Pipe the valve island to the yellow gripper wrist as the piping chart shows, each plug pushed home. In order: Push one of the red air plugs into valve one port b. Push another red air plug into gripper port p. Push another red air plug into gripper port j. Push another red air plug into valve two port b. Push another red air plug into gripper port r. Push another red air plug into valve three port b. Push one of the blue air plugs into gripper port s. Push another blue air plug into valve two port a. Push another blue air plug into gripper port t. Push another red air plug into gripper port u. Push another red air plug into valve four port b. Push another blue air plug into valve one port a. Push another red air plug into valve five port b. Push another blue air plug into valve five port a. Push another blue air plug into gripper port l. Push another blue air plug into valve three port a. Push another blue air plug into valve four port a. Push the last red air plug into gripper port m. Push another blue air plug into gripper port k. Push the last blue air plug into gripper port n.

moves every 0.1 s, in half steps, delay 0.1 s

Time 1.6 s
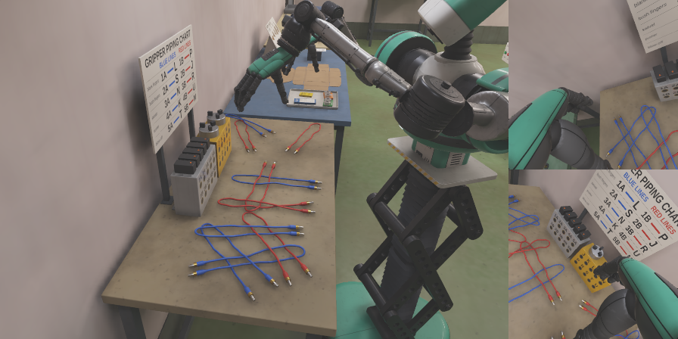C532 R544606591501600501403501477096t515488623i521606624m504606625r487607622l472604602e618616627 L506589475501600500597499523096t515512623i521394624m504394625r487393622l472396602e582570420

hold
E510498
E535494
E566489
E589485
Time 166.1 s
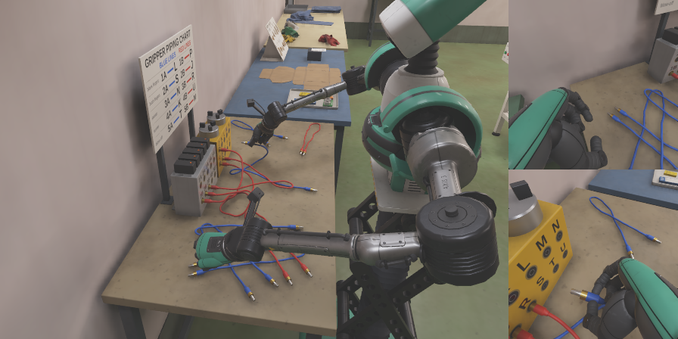C532 R494684591447585491518522596001t517535606i519557607m507545563r490542556l478541551e594620595 L481660416511587548598500478013t518473606i517433608m506457574r490460566l478461559e569590351

R490504500
R500500500500500500500
hold
hold
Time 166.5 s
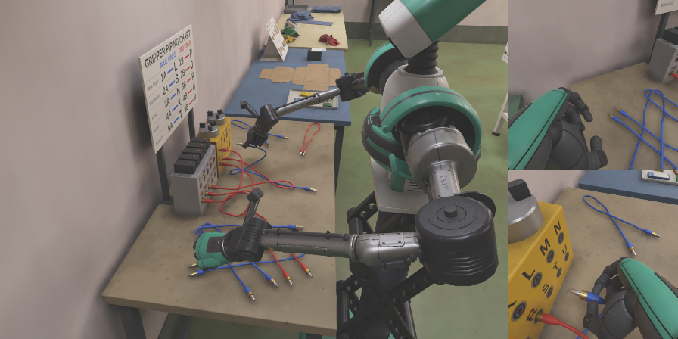C532 R492685591447585492521522595001t517535606i519557607m507545563r490542556l478541551e592621594 L481660416511587548598500478013t518473606i517433608m506457574r490460566l478461559e569590351

R476514505
R453530509500502500500
R453540507
R468542504
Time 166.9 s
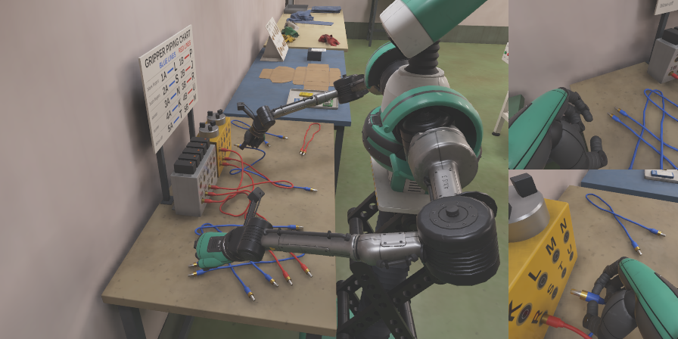C532 R487689592447585492522522595001t517535606i519557607m507545563r490542556l478541551e586625590 L481660416511587548598500478013t518473606i517433608m506457574r490460566l478461559e569590351

R482534503
R492522502
R498510502
hold
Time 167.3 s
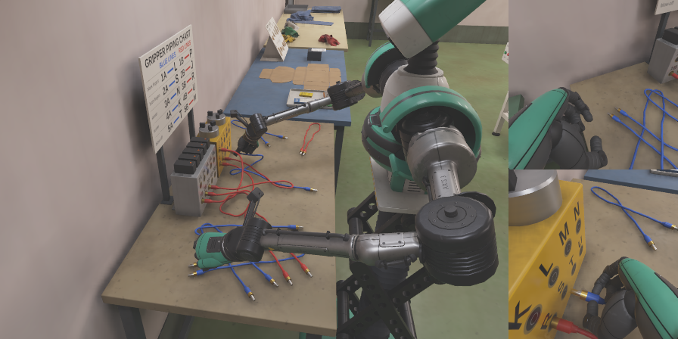C532 R483695593447585492522522595001t517535606i519557607m507545563r490542556l478541551e583628587 L481660416511587548598500478013t518473606i517433608m506457574r490460566l478461559e569590351

hold
hold
R498502498498498498500
R496504499497498494500
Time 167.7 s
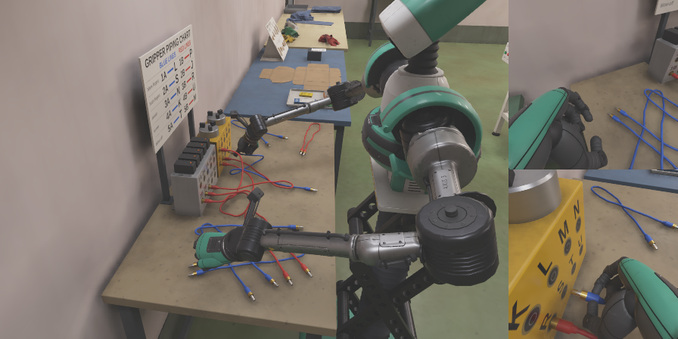C532 R483696592448585492521522595001t517535606i519557607m507545563r490542556l478541551e583628587 L481660416511587548598500478013t518473606i517433608m506457574r490460566l478461559e569590351

R494506499497496494500
R493506497497496494500
R496504499497498496500
hold
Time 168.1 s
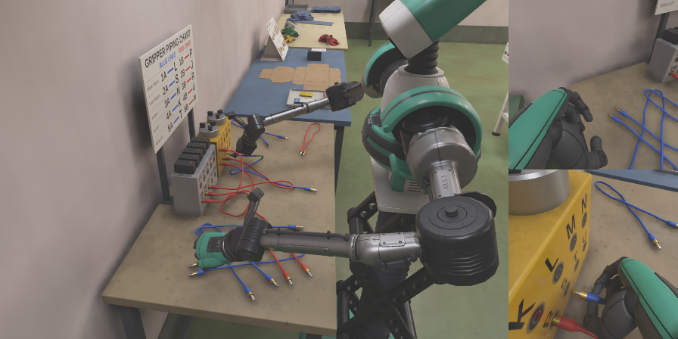C532 R482697592451587489520524595001t517535606i519557607m507545563r490542556l478541551e581628586 L481660416511587548598500478013t518473606i517433608m506457574r490460566l478461559e569590351

R500498500
hold
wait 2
R498500502496500501500
R494500503494502501500
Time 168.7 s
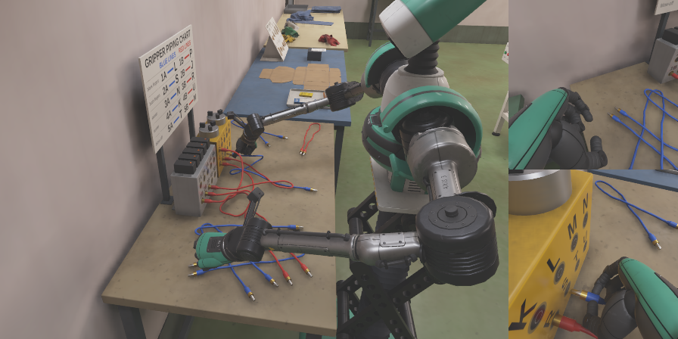C532 R482697592451586488520525595001t517535606i519557607m507545563r490542556l478541551e581628586 L481660416511587548598500478013t518473606i517433608m506457574r490460566l478461559e569590351

R489498504496504501500e490494500
R484496503500506502500
R484496503502508502500
R488496502504508501500
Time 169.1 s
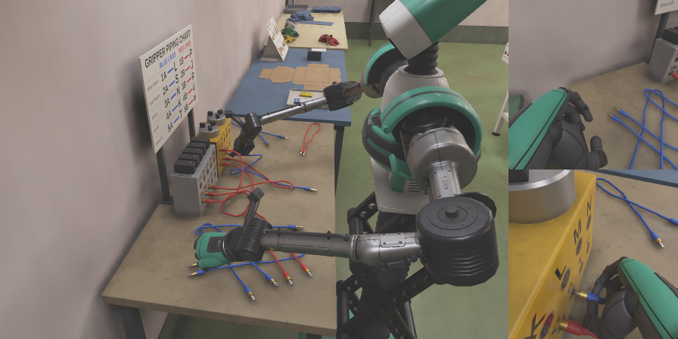C532 R479697593450586489524526594001t517535606i519557607m507545563r490542556l478541551e578628585 L481660416511587548598500478013t518473606i517433608m506457574r490460566l478461559e569590351

R492494502
R494496501502502502500
hold
R495498503
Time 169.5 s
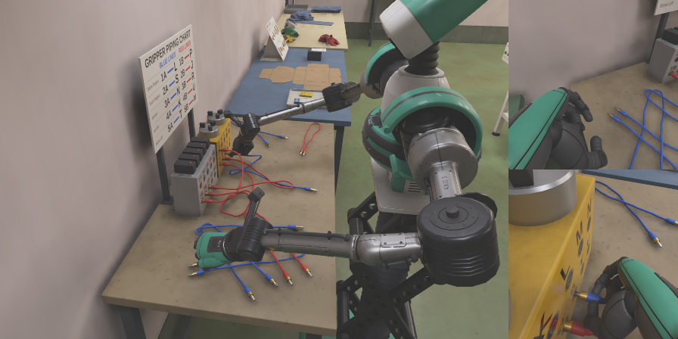C532 R479696593449586492526524593001t516535606i519557607m507545563r490542556l478541551e578628584 L481660416511587548598500478013t518473606i517433608m506457574r490460566l478461559e569590351

hold
R494496501
R492494502500502500500
R488494502
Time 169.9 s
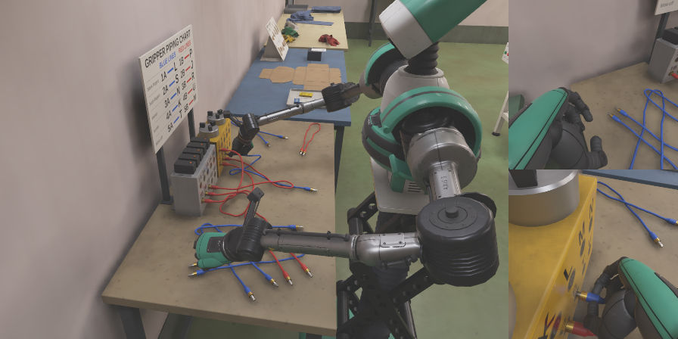C532 R478696593450586492527524593001t516535606i519557607m507545563r490542556l478541551e577628583 L481660416511587548598500478013t518473606i517433608m506457574r490460566l478461559e569590351

R482494503500504502500
R474496505500504502500
R469496506500504502500
R471496506
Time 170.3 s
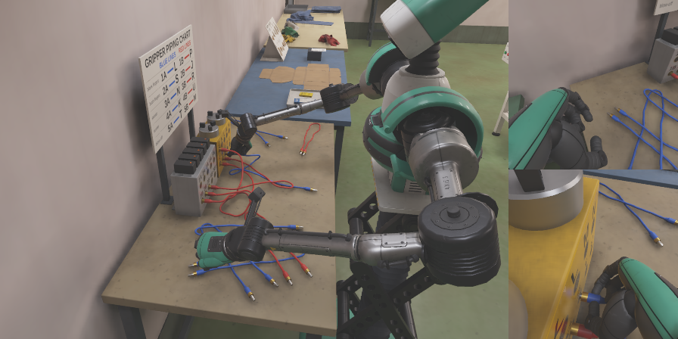C532 R475696594450586494530524592001t514535605i519557607m507545563r490542556l478541551e574628581 L481660416511587548598500478013t518473606i517433608m506457574r490460566l478461559e569590351

hold
R488494502500498502500
R498494500500496502500
R502496500500496500500t507521487i505479486r500501500
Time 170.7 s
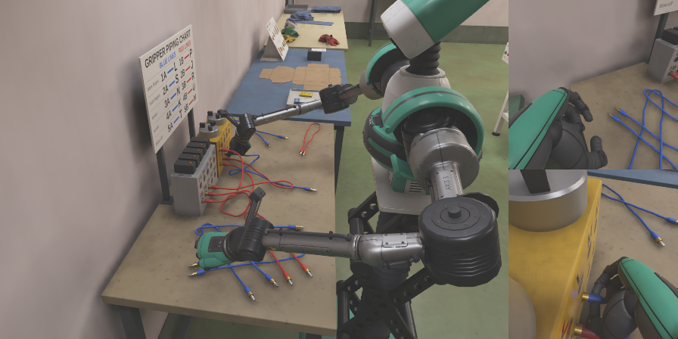C532 R476696594449586493528524593001t514535606i518557608m507545563r490542556l478541551e575628582 L481660416511587548598500478013t518473606i517433608m506457574r490460566l478461559e569590351

R504494499500496500500
R504494499500496500500
hold
hold
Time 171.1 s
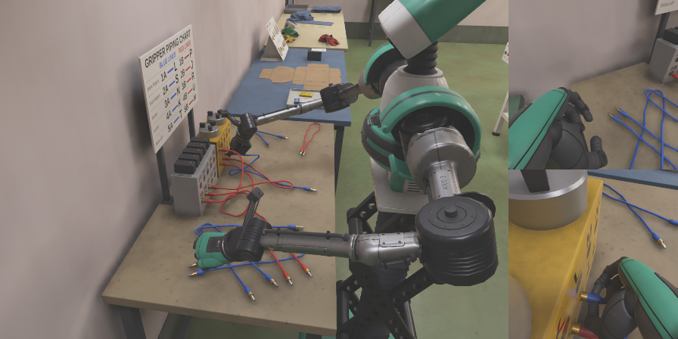C532 R476696593449586492526524593001t516535606i518557608m507545563r490543556l478542551e576628583 L481660416511587548598500478013t518473606i517433608m506457574r490460566l478461559e569590351

Rt504520488i504481487m500500501l500500501
Rt503511495i502491493m500499505r500498504l501499503
Rt502500499i500503498m500501507r500496506l501498507
Rt502495501i499507499m500499509r500498505l500498504
R502498500t502494502i499507500l500499503
Rt501494502i499506501r500500502l500500503
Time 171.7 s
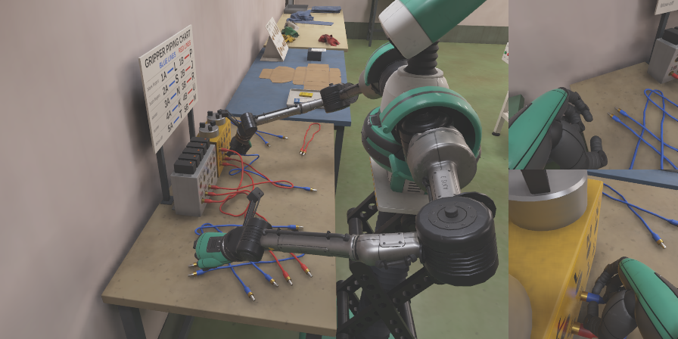C532 R476695593449586492526524593006t517532607i518562607m507544571r490540562l479539556e576628583 L481660416511587548598500478013t518473606i517433608m506457574r490460566l478461559e569590351

Rt501498499i500502500m500500502r500500502l500500504
Rt500501499r500500502l500500504
Ri500499500r500500502l500500504
Rr500500502
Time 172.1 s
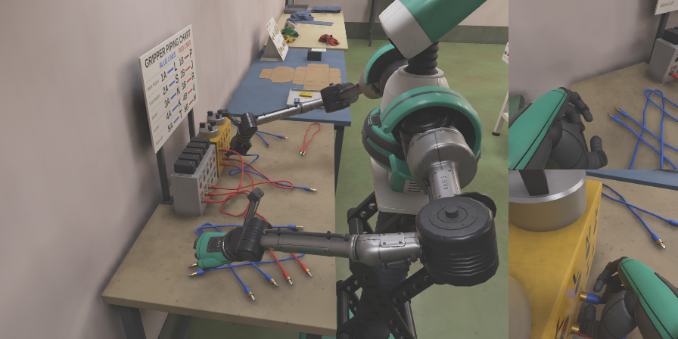C532 R476696593449586492526524593010t518530607i518565607m507544574r490540565l479539561e576628583 L481660416511587548598500478013t518473606i517433608m506457574r490460566l478461559e569590351

R506496499500498502500
R512490500500492502500
R526478497501486504500
R542466494502478508500l500500499
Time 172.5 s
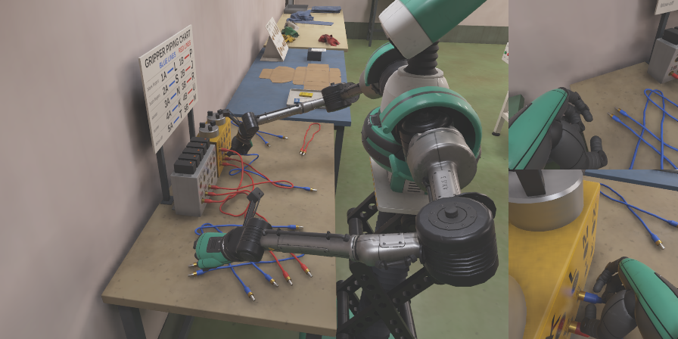C532 R479693593449585490521524595009t518530607i518565608m507544574r490540566l479539562e580627586 L481660416511587548598500478013t518473606i517433608m506457574r490460566l478461559e569590351

R553458492502468510500t500497500i500502500
R558456486504458507500l500500498
R557462481503450506500e577434548
R552474473503444504500
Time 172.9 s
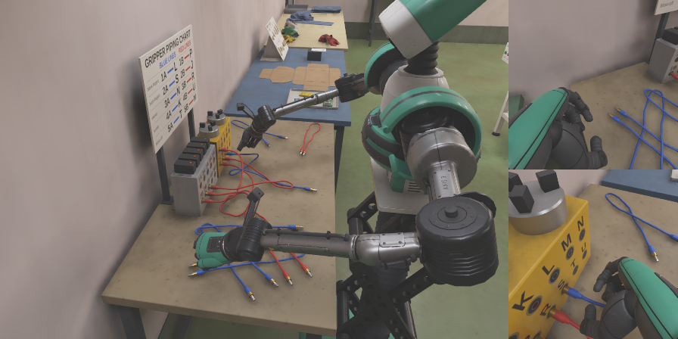C532 R489685590448583479497523597013t518528607i518566608m507544574r490540566l478539561e597617597 L481660416511587548598500478013t518473606i517433608m506457574r490460566l478461559e569590351

R545482471504442501500
R541488471504442499500
R541488471504442499500
R541490471504442501500
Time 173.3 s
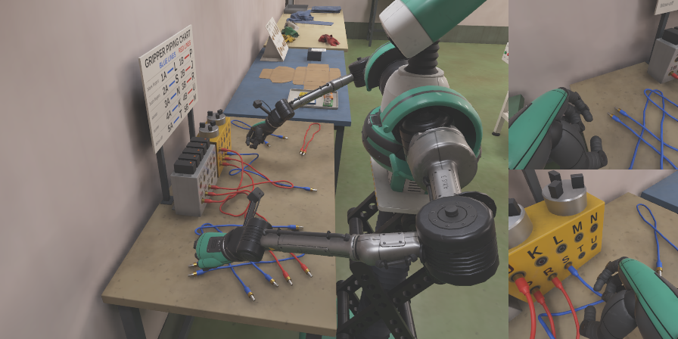C532 R501682582462583460453520586013t518527607i517567608m507544574r490540566l478539560e607605602 L481660416511587548598500478013t518473606i517433608m506457574r490460566l478461559e569590351

R541488471506442501500
R539488470507440503500
R539488470505440503500
R541488470502442502500
